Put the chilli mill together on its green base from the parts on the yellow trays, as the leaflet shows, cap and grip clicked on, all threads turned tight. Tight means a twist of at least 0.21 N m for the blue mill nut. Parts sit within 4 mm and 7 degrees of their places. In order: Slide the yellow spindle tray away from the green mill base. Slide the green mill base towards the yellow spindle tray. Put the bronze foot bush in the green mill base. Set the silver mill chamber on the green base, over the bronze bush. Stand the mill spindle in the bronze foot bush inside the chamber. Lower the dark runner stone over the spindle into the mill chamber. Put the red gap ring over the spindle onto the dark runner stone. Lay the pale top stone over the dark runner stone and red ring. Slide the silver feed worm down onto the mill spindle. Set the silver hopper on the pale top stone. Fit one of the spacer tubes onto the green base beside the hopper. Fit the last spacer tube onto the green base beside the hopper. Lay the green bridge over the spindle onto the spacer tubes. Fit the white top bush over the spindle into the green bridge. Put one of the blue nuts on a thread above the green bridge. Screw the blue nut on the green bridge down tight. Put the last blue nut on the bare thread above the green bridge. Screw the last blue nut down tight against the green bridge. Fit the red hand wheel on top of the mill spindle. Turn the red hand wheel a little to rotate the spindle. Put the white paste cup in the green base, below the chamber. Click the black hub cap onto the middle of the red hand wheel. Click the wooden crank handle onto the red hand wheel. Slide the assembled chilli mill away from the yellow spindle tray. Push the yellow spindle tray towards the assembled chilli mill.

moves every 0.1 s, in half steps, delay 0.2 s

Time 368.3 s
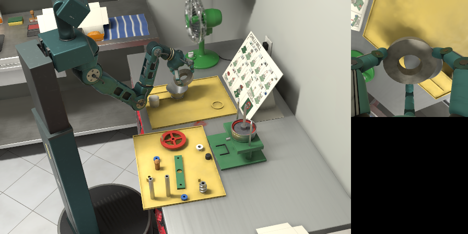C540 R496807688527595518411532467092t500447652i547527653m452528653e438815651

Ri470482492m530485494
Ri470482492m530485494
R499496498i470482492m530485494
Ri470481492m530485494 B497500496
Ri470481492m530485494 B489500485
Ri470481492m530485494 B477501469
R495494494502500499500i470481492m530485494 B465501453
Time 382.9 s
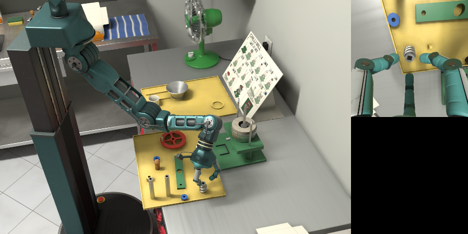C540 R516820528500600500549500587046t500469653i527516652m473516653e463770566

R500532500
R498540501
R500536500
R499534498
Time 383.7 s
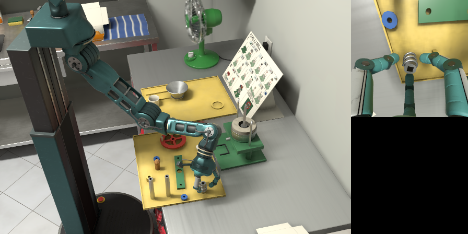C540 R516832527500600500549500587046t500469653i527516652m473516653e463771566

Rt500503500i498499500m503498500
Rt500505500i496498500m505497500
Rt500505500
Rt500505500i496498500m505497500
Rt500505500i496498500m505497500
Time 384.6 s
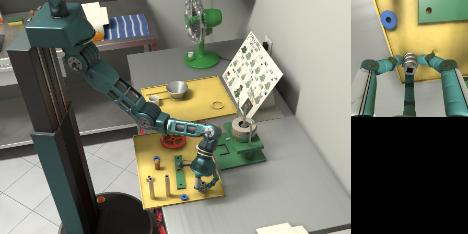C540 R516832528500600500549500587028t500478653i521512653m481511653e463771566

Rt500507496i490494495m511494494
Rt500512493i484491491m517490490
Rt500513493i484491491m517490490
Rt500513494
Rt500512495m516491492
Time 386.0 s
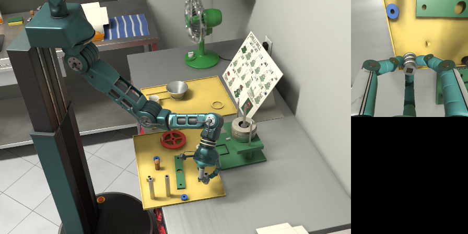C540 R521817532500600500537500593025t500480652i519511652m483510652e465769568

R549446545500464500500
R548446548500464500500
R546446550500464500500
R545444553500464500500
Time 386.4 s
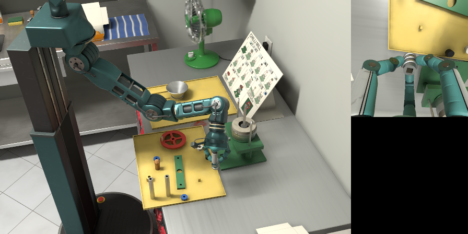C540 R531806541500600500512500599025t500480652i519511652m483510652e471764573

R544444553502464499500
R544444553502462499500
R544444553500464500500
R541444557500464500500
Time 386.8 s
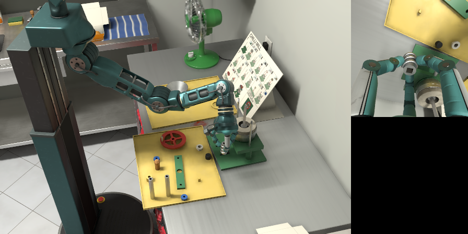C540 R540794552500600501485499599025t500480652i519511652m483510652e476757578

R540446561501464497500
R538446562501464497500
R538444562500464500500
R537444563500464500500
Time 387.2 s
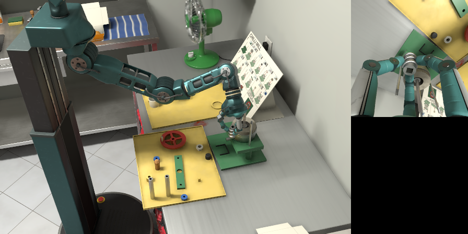C540 R549783564500600500461500592025t500480652i519511652m483510652e480750584

R535444564500464500500
R532444567500464500500
R533444569502464499500
R531444570502464499500
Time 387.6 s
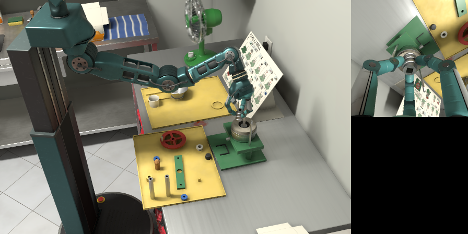C540 R556772577499600500438500579025t500480652i519511652m483510652e484739590

R528448568499464498500
R522464560499468498500
R516486550502474499500
R510514530502484499500
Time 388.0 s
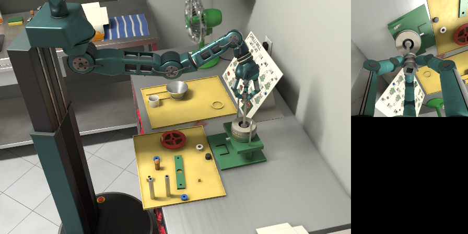C540 R562762591500600500421500561025t500480652i519511652m483510652e487729596

R505532513
R501528502m515490492
R502510499m515490492
Rm515490492
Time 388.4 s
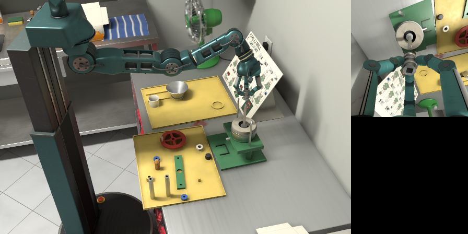C540 R563766595500600500416499555025t500480652i519511652m483510652e486730598

Rm515490492
R498498496m515490492
R498502484501502502500m515490492
R496506469i486491493m515489492
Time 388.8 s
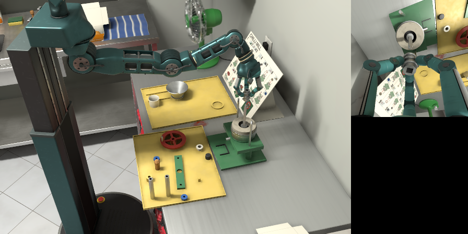C540 R563766595500600501417500555025t500480652i519511652m483510652e486730598

R495510472503502501500i486491493m515489492
R496514484i486491493m515489492
R498518494i486491493m515489492
R500520500i486491492m515489491
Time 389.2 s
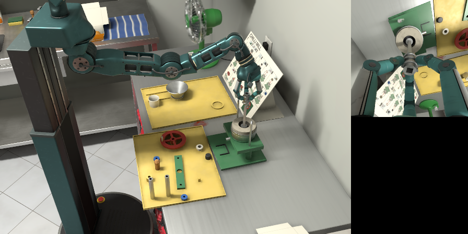C540 R562768590499600502417498556025t500480652i519511652m483510652e486732595

R501520502i486491492m515489491
R500520500i486491492m515489491
Ri486491493m515489492
Ri486490493m515489492
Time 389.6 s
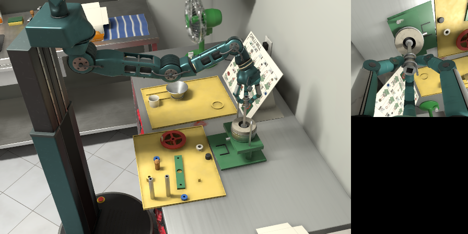C540 R562772591499600502417498556025t500480652i519511652m483510652e486735594

Ri486490493m515489492
R500500500i486490493m515489492
Ri486490493m515489492
Ri486490492m515489491
R500502500i486490492m515489491
R500522500i486490492m515489491
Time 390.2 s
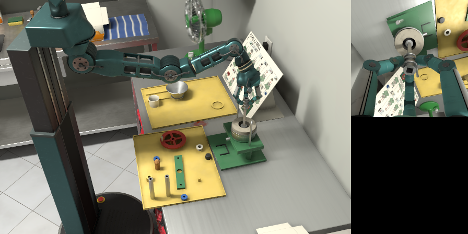C540 R562773590499600502417498556025t500480652i519511652m483510652e485735594

R500548500i486490493m514489492
R500568500i486490493m514489492
R500576500i486490493m514489492
R500578500i486490493m514489492
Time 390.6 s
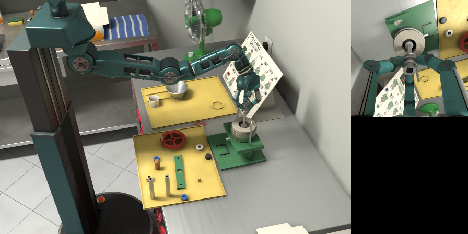C540 R562781590499600502417498556025t500480652i519511652m483510652e484739594

R500572500i486490493m514489492
R500554500i486490493m514489492
R497538499t500510496i489492495m511492494
R499518498t500503499i496497499m504497499
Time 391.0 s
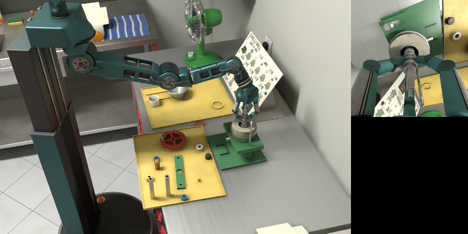C540 R562796591499600502417498556025t500480652i519511652m483510652e483744594

Rt500499500i501500500m499500500
Rt500499500
R500500500t500498499i501501499m499501499
Rt500498500i502501500m499501500
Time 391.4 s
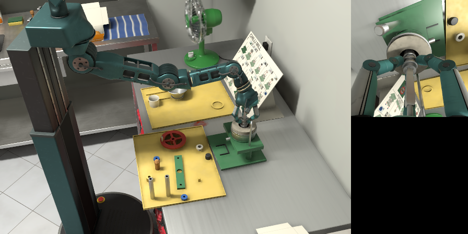C540 R562798590499600502417498556029t500478652i521512652m481511653e482744594

Rt500494500i505503500m494503500
Rt500493501i506503501m493504500
Ri504502500
hold
Rt500499500
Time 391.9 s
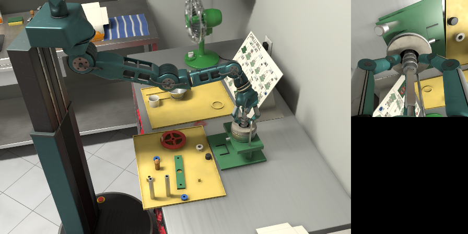C540 R562798590499600502417498556042t500471653i526515652m475515652e482745594

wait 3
E503500
E519500
E548500
E583500
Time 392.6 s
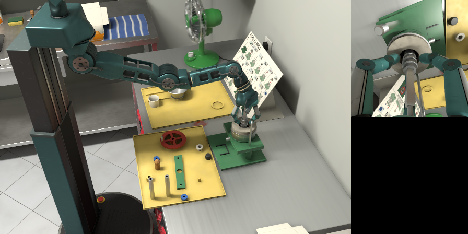C540 R562798590499600502417498556044t500470653i526515652m474515653e482745594

E612500
E627500
E623500
E601500
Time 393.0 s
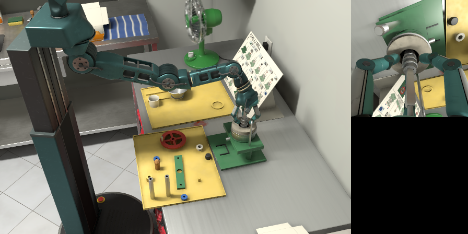C540 R562798590499600502417498556044t500470653i526515652m474515653e482745594

E566500
hold
hold
hold
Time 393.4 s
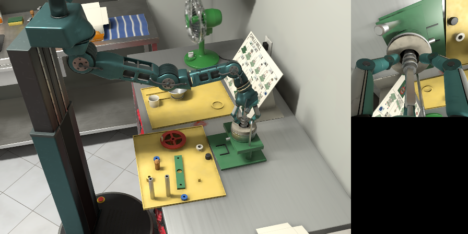C540 R562798590499600502417498556044t500470653i526515652m474515653e482745594

hold
hold
hold
R500476500
R500448500
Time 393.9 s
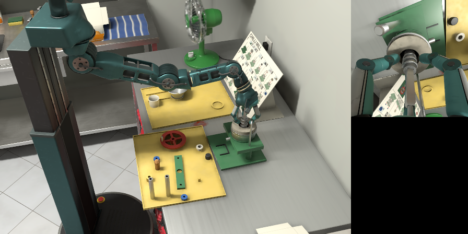C540 R562798590499600502417498556044t500470653i526515652m474515653e482745594

R500416500
R499400504t500497500i503501500m498501500
R494398519t500491500i507504500m493504500
R490412541499500502500t500486500i512507500m488507500
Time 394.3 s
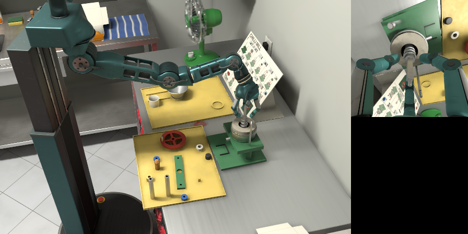C540 R562783591500600502417499556045t500469653i526515652m473515653e484740594

R482456571499502502500t500484500i515509500m485509500
R474498595t500483500i516509500m484509500
R466530605499502502500t500483500i516509500m484509500
R464536604t500482500i516509500m484509500
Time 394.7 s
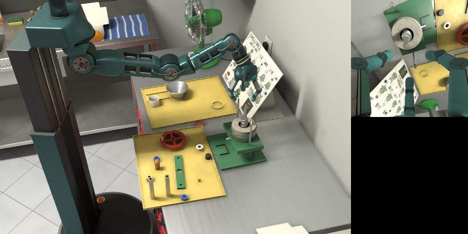C540 R559773603499600502418499557080t500451653i542524652m458524653e484738602

R461538601500502500500t500482500i516509500m484509500
R457538597t500486500i512507500m488507500
R453540595500502500500
R448538596
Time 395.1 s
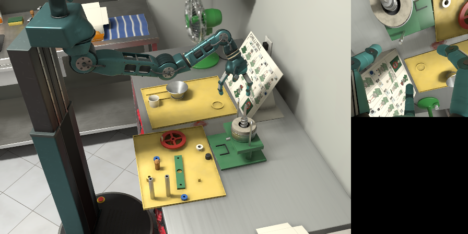C540 R551780624500600501419499558124t500429653i560535653m439535653e478745614

R447538593500502500500t500500499
R444538592
R441540588500502500500
R435538586
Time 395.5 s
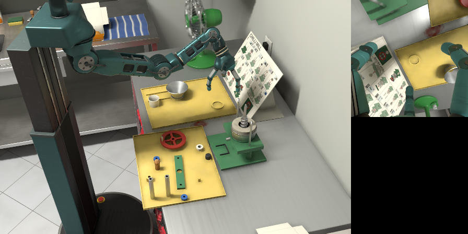C540 R540788644500600501419499559129t500427652i563536653m437536653e471751624

R432540583499502502500
R431538580
R427540578500502500500
R424540575500502500500
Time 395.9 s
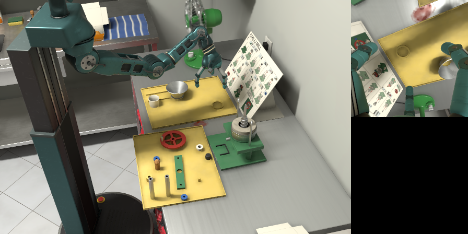C540 R527796661499600501420499560129t500427652i563536653m437536653e462756633

R422540570500502500500
R418540568500502500500
R415540565500502500500
R413540560500502500500
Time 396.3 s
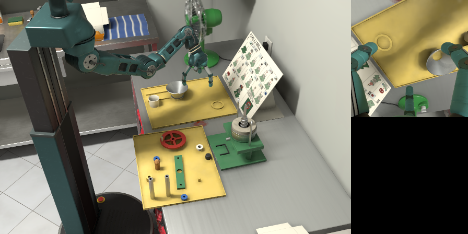C540 R511804676500600500421500561129t500427652i563536653m437536653e452761640

R413542555
R417540551499502502500
R436538537499502502500
R459534522
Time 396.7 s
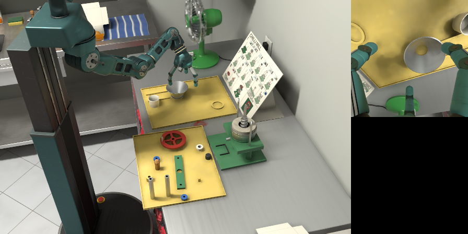C540 R493813688500600500422500562129t500427652i563536653m437536653e442765645

R481522510
hold
hold
hold
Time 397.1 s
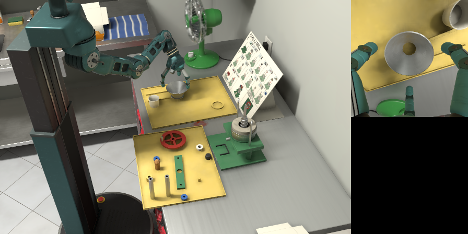C540 R487818691500600500422500563129t500427652i563536653m437536653e439766646

R501518498
R501534496
R501540496
R503532499
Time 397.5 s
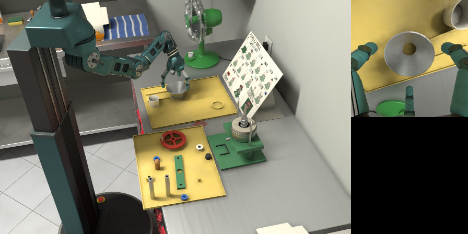C540 R487821690500600500422500563129t500427652i563536653m437536653e439766646

R500520500
hold
hold
R500500500t500504501i498499500m501499500
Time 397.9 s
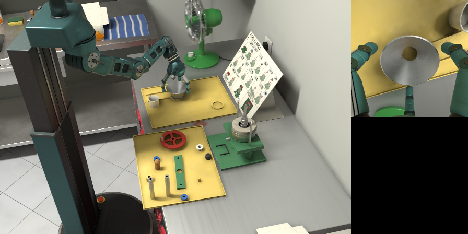C540 R487826690500600500422500563129t500427652i563536653m437536653e439766646

Rt500506501i496498500m503498500
Rt500505500m503498499
Ri496498500
Rt500501500i496498500m503498500
Rt500501500i496498500m504497500
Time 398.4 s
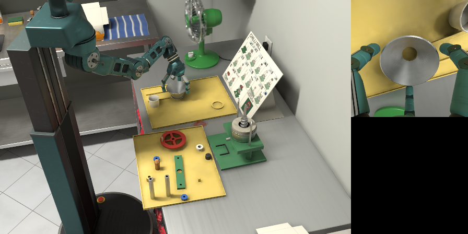C540 R487826690500600500422500563120t500433652i559534653m440534652e439766646

Rt500502500i496498500m505497500
Rt500503500i496498500
Rt500503500i499500500m501500500
Rt500503500
Rt500503500
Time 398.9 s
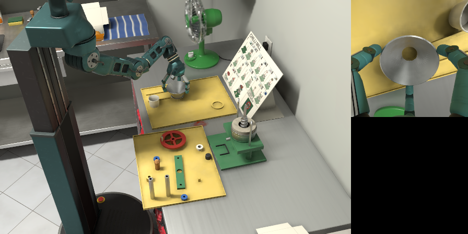C540 R487826690500600500422500563113t500435652i556532652m444532652e439766646

Rt500500501i497498500m503499500
Rt500503501i492496501m508496501
Rt500506501i489494501m511494501
Rt500507500
hold
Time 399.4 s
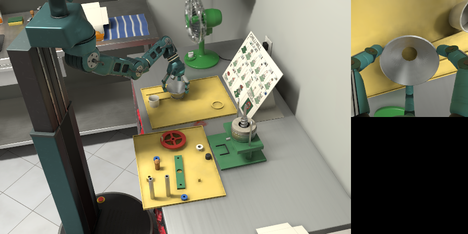C540 R487826690500600500422500563110t500437653i555532653m445532653e439766646

hold
R501476498
R506452496
R530434484
R555430470
R574434456
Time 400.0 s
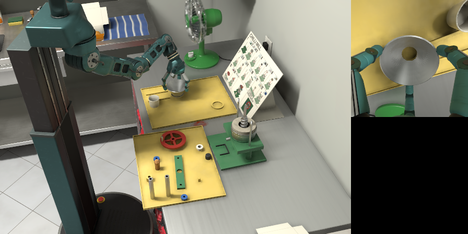C540 R488820690500600500422500563110t500437653i555532653m445532653e440766645

R579442448
R581446444
R580446442
R577446438
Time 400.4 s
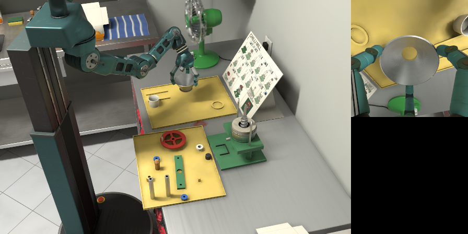C540 R503807681500600500422500563110t500437653i555532653m445532653e449762642

R576446436
R572446434
R571446432
R568448428
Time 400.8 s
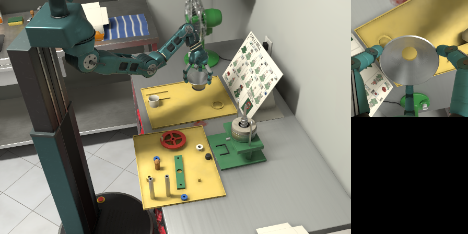C540 R519796668500600500422500563110t500437653i555532653m445532653e459756636

R565448425
R562448421
R561448419
R557448417
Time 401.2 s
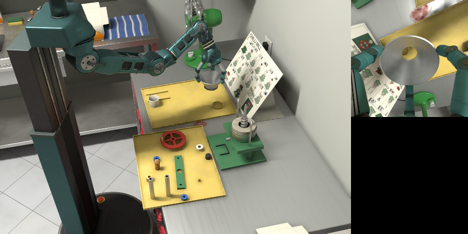C540 R533786653499600500422500563110t500437653i555532653m445532653e469750629

R553450416
R550450414
R548450414
R545448410
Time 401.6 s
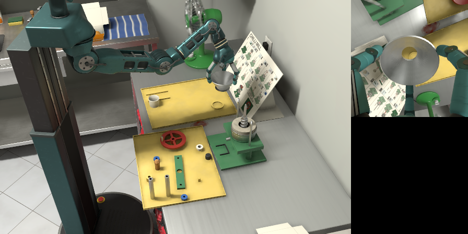C540 R545775636500600500422500563110t500437653i555532653m445532653e477742621

R543450410
R537450407
R536450407
R532450405
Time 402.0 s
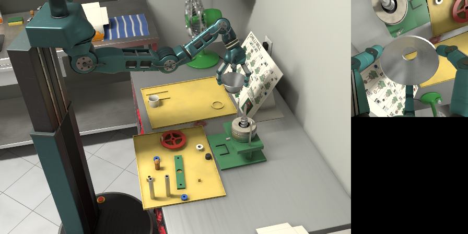C540 R554765618499600500422500563110t500437653i555532653m445532653e483733610

R530454404
R524468415
R518488429
R509516456
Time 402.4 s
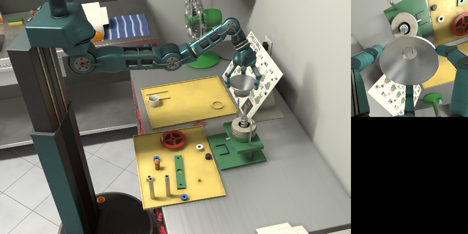C540 R561756598500600500422500563110t500437653i555532653m445532653e487723599

R503532482
R500528500
R501510503
hold
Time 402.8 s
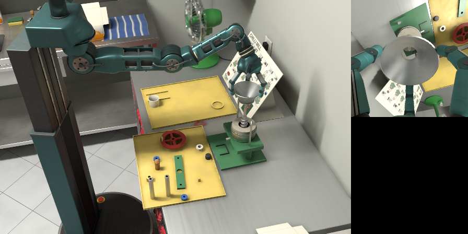C540 R562759590500600500422500563110t500437653i555532653m445532653e487725596

hold
R496516499
R497538497
R498558499
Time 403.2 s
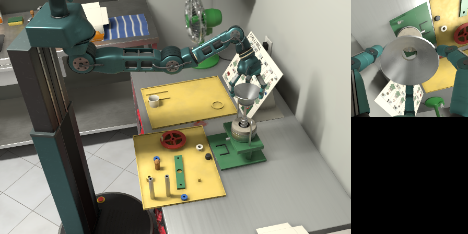C540 R563760591500600500422500563110t500437653i555532653m445532653e487726596

R500560500
R500562500
R500562500
R498560499
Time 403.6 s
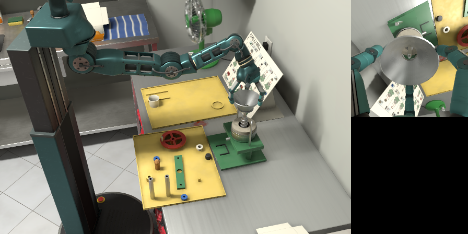C540 R562772590500600500422500563110t500437653i555532653m445532653e486734596

R498556499
R500544500
R499532502
R499524502
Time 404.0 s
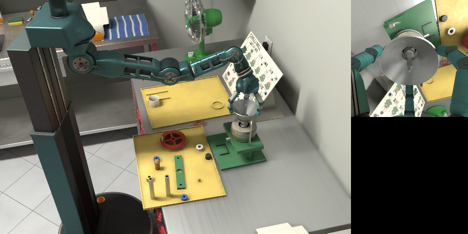C540 R562784590500600500422500563110t500437653i555532653m445532653e484740596

R499522502
R502518501
R500516500
hold
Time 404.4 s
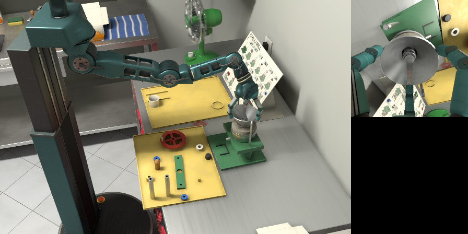C540 R562789591500600500422500563110t500437653i555532653m445532653e484741596

hold
R500498500
hold
hold
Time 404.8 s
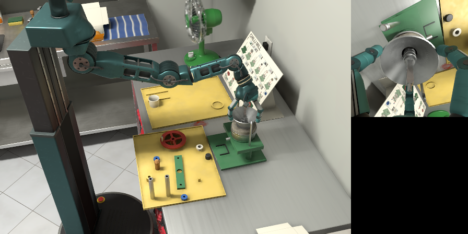C540 R562791591500600500422500563110t500437653i555532653m445532653e483742596

R500500500
R500502500t500504500i493496500m507496500
Rt500501500i498498500m502499500
Rt500499500i501500500m499500500
Rt500499500i501501500m499501500
Rt500498500i502501500m499501500
Rt500497500i502501500m498501500
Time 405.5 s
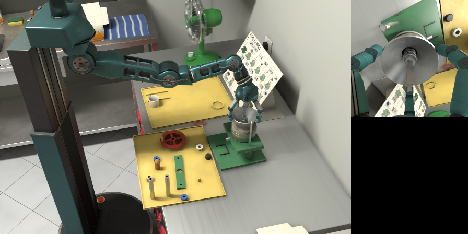C540 R562791591500600500422500563114t500435653i557533653m443533653e483742596

Rt500494500i505503500m495503500
hold
hold
hold
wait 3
